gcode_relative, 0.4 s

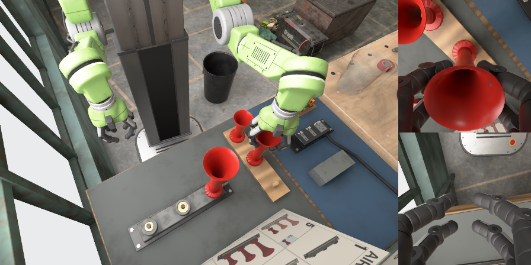R 260 -197 121, 0 0 -100, 0 100 0, 17, tips 18 -17 146, 18 17 146, -18 16 146, -18 -16 146. L 446 188 147, 0 0 -100, 58 82 0, 26, tips 19 21 146, 18 -21 147, -18 -21 147, -18 21 146. Base. Camera 658 -114 715, -46 20 -86, 36 93 3

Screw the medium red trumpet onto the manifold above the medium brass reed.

T1 G91 G1 X0.0 Y0.0 Z0.0 A0.0 B0.0 C0.0 S17.2
T2 G91 G1 X-0.3 Y-0.4 Z2.5 A0.0 B0.0 C0.0 S6.5
T2 M100 (thumb) 0.1 -9.5 -5.4
T2 M100 (index) 0.0 16.3 -8.6
T2 M100 (middle) 0.0 16.5 -9.4
T2 M100 (ring) 0.0 -17.2 -8.7
